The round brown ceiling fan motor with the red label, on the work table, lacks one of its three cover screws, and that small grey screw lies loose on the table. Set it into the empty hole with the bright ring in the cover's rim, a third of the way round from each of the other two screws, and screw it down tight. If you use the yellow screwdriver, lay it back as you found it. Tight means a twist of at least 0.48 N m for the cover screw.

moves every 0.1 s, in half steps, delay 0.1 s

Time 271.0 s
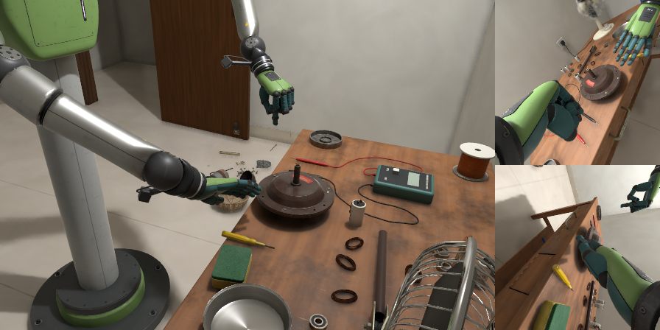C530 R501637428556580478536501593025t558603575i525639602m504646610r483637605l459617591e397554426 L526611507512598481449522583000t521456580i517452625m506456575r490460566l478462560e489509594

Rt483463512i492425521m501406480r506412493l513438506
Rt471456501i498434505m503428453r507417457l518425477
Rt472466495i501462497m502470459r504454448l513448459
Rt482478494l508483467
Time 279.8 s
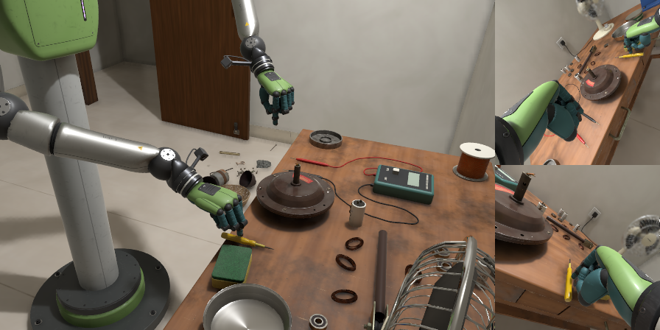C530 R502641425538591481580458457000t521544581i517548624m506544574r490540566l478538560e384579437 L526611507512598481449522583000t521456580i517452625m506456575r490460566l478462560e490510594

R501506502
R501506502
R500506500
R500506500
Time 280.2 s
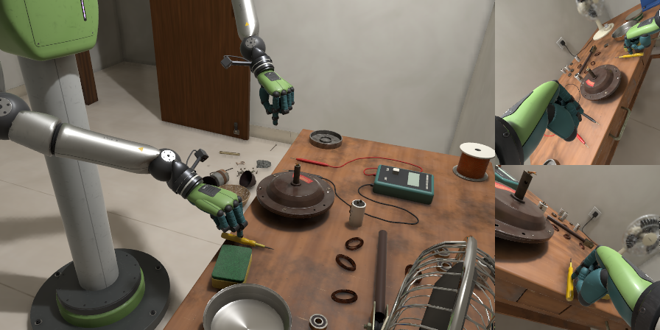C530 R502642425538591481580458457000t521544581i517548624m506544574r490540566l478538560e384579438 L526611507512598481449522583000t521456580i517452625m506456575r490460566l478462560e489509594

R500506500
R500500500
hold
hold
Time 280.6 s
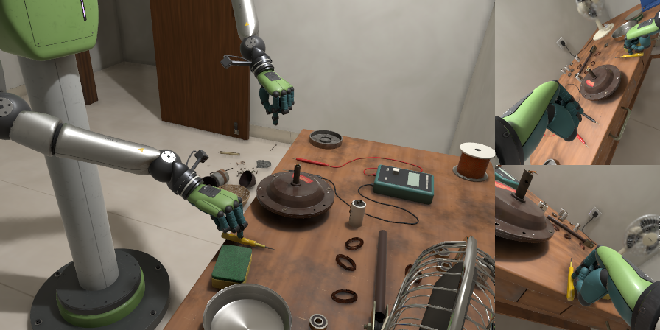C530 R503642425538591481580458457000t521544581i517548625m506544574r490540566l478538560e385579438 L526611507512598481449522583000t521456580i517452625m506456575r490460566l478462560e490509594

hold
Ri500499500
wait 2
R499502498
Ri500501500
R499502496
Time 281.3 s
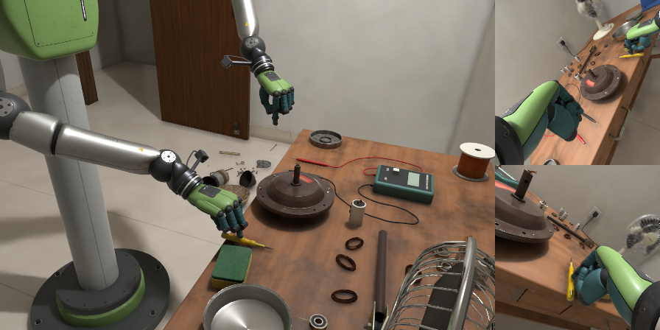C530 R503642425538591481580458457000t521544581i517547624m506544574r490540566l478538560e385579438 L526611507512598481449522583000t521456580i517452625m506456575r490460566l478462560e490510594

R496502493
R495502491
R495502491i499503501
R498500492
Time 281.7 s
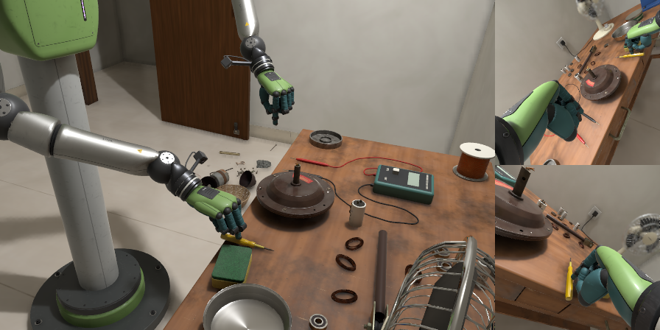C530 R502643423538591481580458457000t521544580i518546624m506544574r490540566l478538560e384579437 L526611507512598481449522583000t521456580i517452625m506456575r490460566l478462560e490510594

R498500492
Ri500501500
R499500498
hold
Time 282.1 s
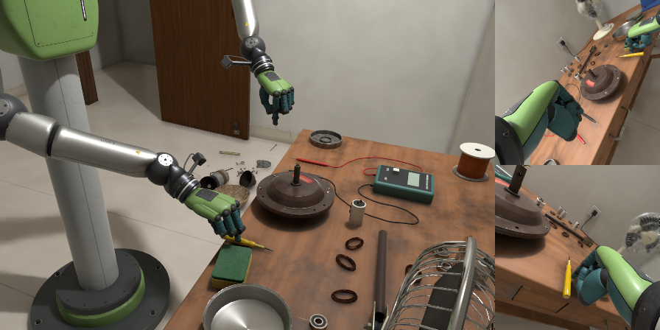C530 R501643422538591481580458457000t521544581i517547624m506544574r490540566l478538560e384579437 L526611507512598481449522583000t521456580i517452625m506456575r490460566l478462560e490510594

hold
R500490500i500502501
R502480501
R506484505
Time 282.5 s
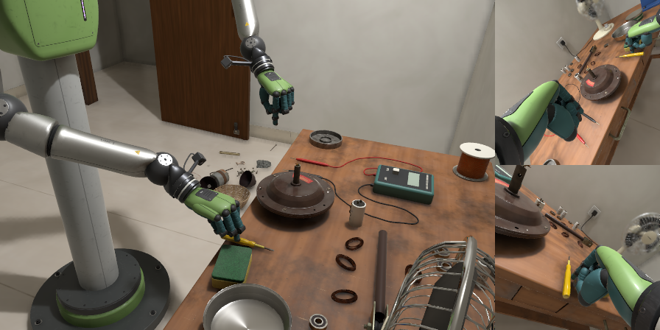C530 R501642422538591481580458457000t521544580i518546624m506544574r490540566l478538560e383579437 L526611507512598481449522583000t521456580i517452625m506456575r490460566l478462560e490510594

R508492506
R506496507
hold
hold
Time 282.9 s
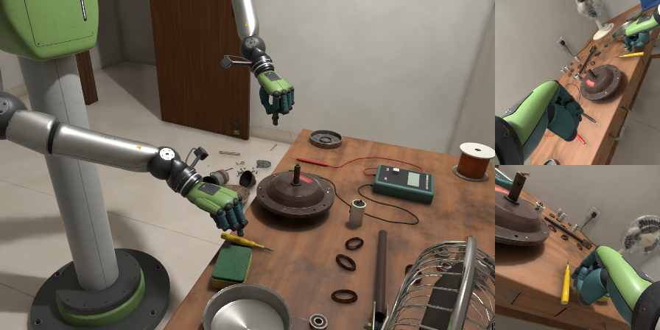C530 R503639423538591480580458457000t521544581i518548625m506544574r490540566l478538560e384578436 L526611507512598481449522583000t521456580i517452625m506456575r490460566l478462560e490510594

R500500500
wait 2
R502506506
R503510510
R502508508
hold
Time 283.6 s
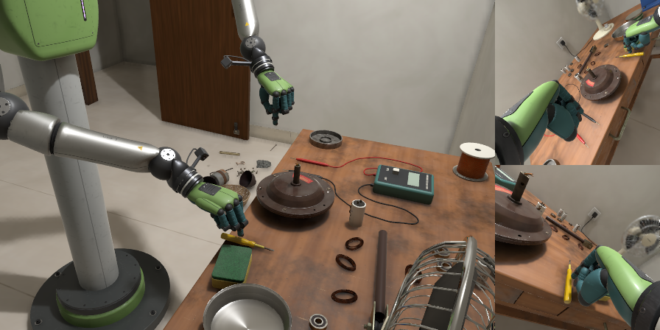C530 R503641424538591480580458457000t521544581i518548625m506544574r490540566l478538560e384579437 L526611507512598481449522583000t521456580i517452625m506456575r490460566l478462560e490510594

hold
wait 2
R500502500
R502506499
R502506499
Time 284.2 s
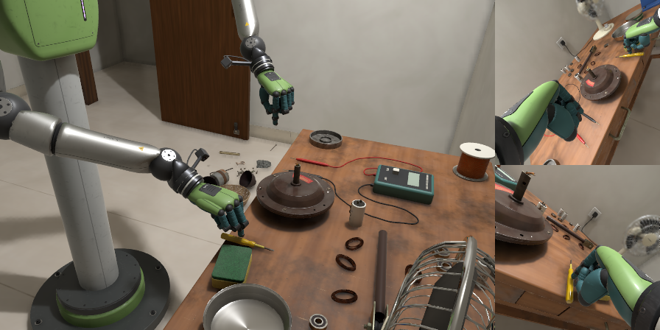C530 R503641425538591481580458457000t521544581i518548625m506544574r490540566l478538560e385579438 L526611507512598481449522583000t521456580i517452625m506456575r490460566l478462560e490509594

R500506500
R498506499
R499506498
R500506500
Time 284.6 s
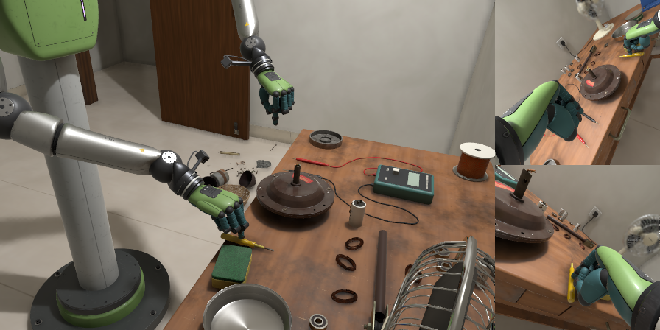C530 R503642424538591481580458457000t521544581i518548625m506544574r490540566l478538560e385579439 L526611507512598481449522583000t521456580i517452625m506456575r490460566l478462560e489510594

R500500500i499500500
hold
hold
hold
hold
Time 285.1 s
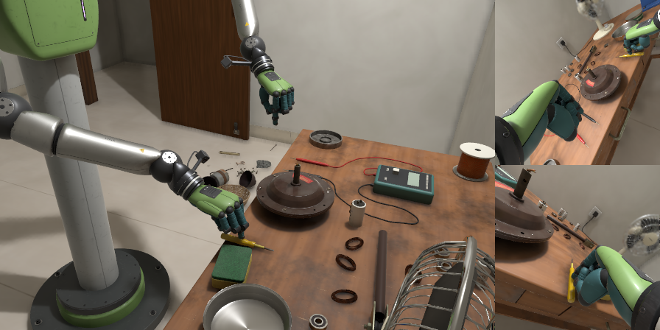C530 R503642424538591480580458457000t521544581i517548625m506544574r490540566l478538560e385579439 L526611507512598481449522583000t521456580i517452625m506456575r490460566l478462560e490510594

hold
hold
R500502500
R500504500
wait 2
R503502495
R507502490
R513504486
R517504480
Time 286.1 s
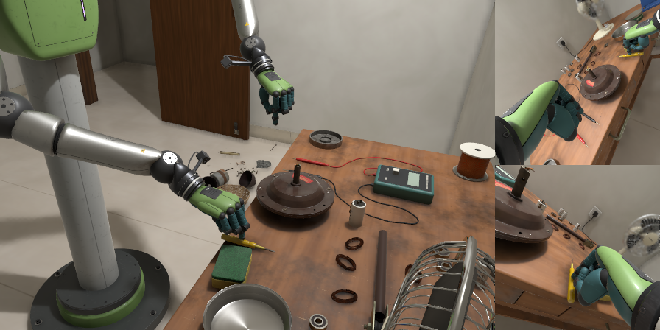C530 R504642423538591480580458457000t521544581i517548624m506544574r490540566l478538560e386579439 L526611507512598481449522583000t521456580i517452625m506456575r490460566l478462560e490510594

R520502477
R520502475
R520504475
R520504475
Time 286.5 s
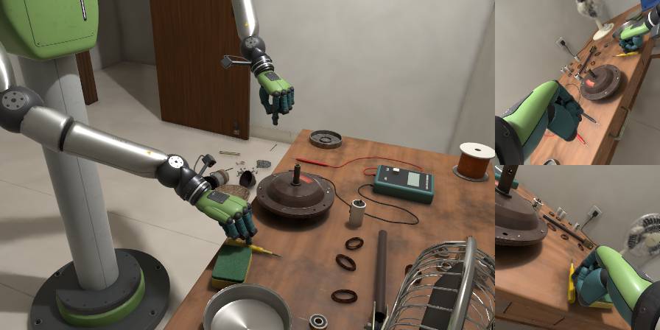C530 R508642419538591481580458457000t521544581i517547624m506544574r490540566l478538560e391577441 L526611507512598481449522583000t521456580i517452625m506456575r490460566l478462560e490509594

R520502477
R517502478i499501500
R514502483
R509502489
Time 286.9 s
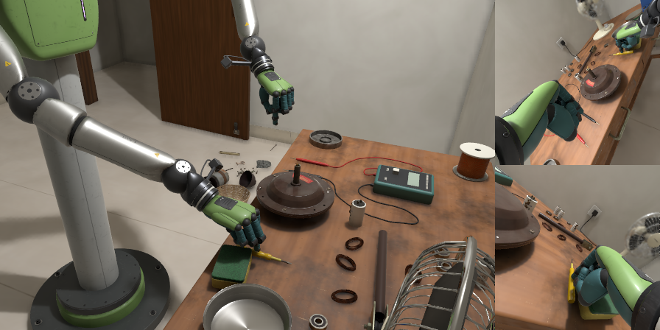C530 R512642414538591481580457457000t521544581i517547624m506544574r490540566l478538560e398573445 L526611507512598481449522583000t521456580i517452625m506456575r490460566l478462560e490509594

Ri499503501
hold
hold
R500486500i499503501
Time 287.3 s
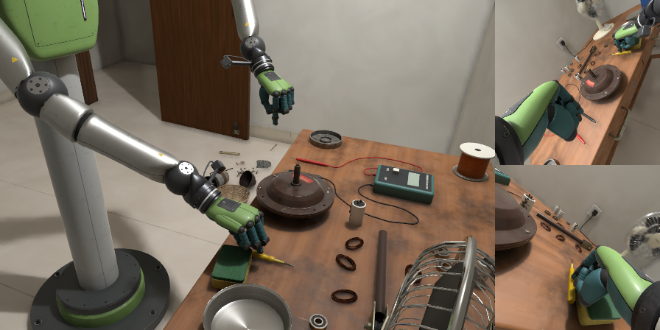C530 R513642413538590481580457457000t521544581i517547624m506544574r490540566l478538560e401571448 L526611507512598481449522583000t521456580i517452625m506456575r490460566l478462560e490509594

R500474500
R500480500501500502500i499500500
Ri500498499
hold
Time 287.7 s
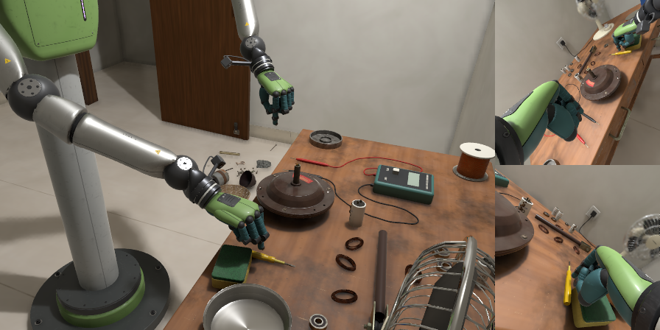C530 R513639413537591481580458457000t521544581i517550625m506544574r490540566l478538560e399571444 L526611507512598481449522583000t521456580i517452625m506456575r490460566l478462560e490510594

Ri500499500
Ri500499500
Ri500499500
R499494498i500499500
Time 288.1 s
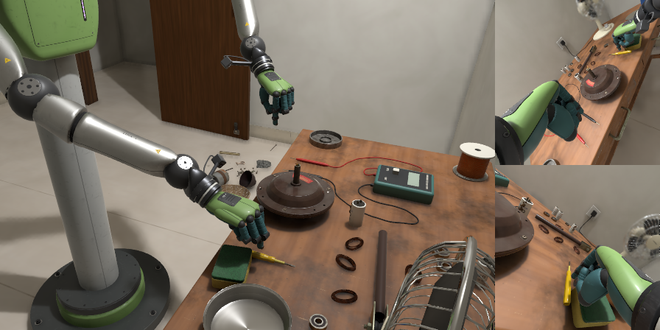C530 R513639413537591481580458457000t521544581i517547624m506544574r490540566l478538560e399571444 L526611507512598481449522583000t521456580i517452625m506456575r490460566l478462560e490510594

R490464501501500502500i500501500
R476436505502500506500i500501500
R456430505504500507500
R436436502504500507500e426480417
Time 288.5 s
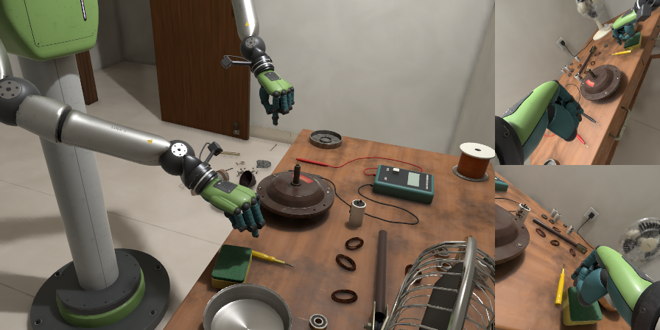C530 R510629413535592481581460456000t521544580i518546624m506544574r490540566l478538560e393571436 L526611507512597481449522583000t521456580i517452625m506456575r490460566l478462560e490510594

R420450496505500509500i500502501
R415460494505500509500
R417468495505498509500
R417470493505498509500
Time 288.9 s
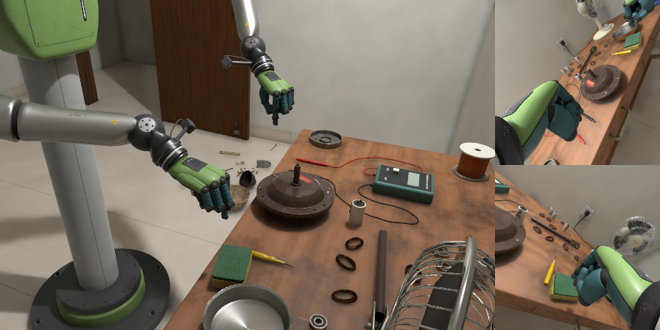C530 R492619413529594484583466455000t521544581i518547624m506544574r490540566l478538560e376567420 L526611507512598481449522583000t521456580i517452625m506456575r490460566l478462560e490510594

R424476491505500509500
R427478492505500509500
R433480492507500508500e447470468
R440482493505500509500
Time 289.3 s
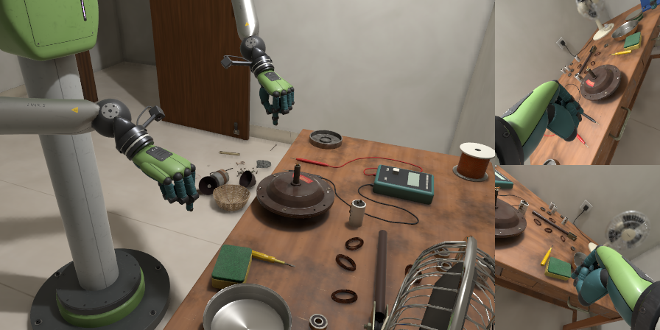C530 R476613412524596487585473455000t521544581i518548625m506544574r490540566l478538560e361563412 L526611507512597481449522583000t521456580i517452625m506456575r490460566l478462560e490510594

R444482493504500507500
R451484496
R468490497
R485496498
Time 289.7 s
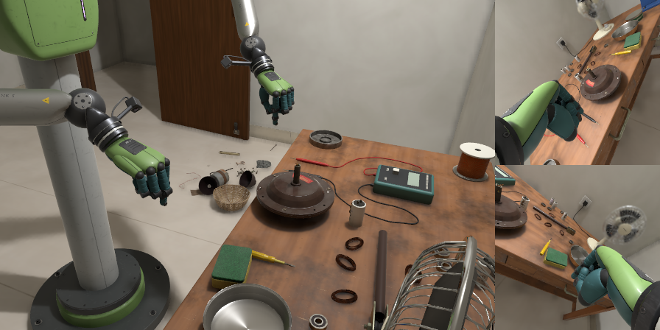C530 R464610410520597489586477454000t521544581i518548625m506544574r490540566l478538560e351558407 L526611507512597481449522583000t521456580i517452625m506456575r490460566l478462560e490510594

hold
hold
hold
hold
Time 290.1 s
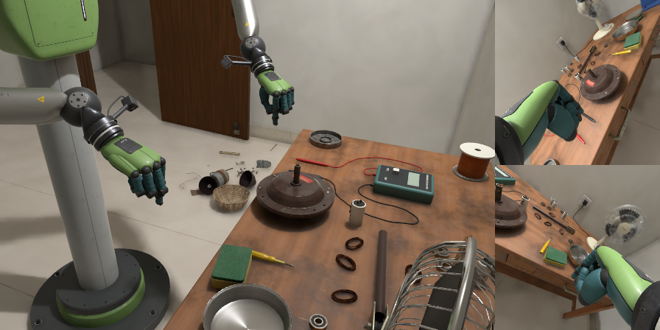C530 R463609410520597489586477454000t521544581i518548625m506544574r490540566l478538560e349557407 L526611507512598481449522583000t521456580i517452625m506456575r490460566l478462560e490510594

hold
hold
hold
hold
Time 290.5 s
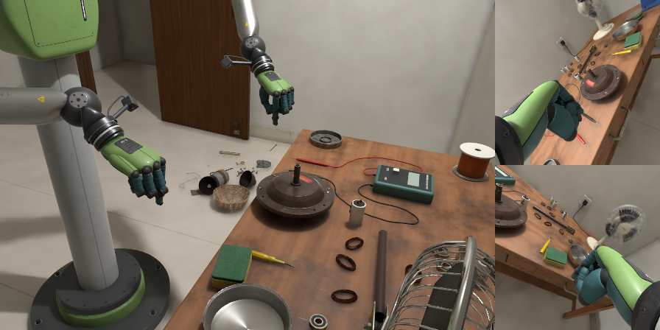C530 R463610410520597489586477454000t521544581i518548625m506544574r490540566l478538560e349557406 L526611507512598481449522583000t521456580i517452625m506456575r490460566l478462560e490510594

done
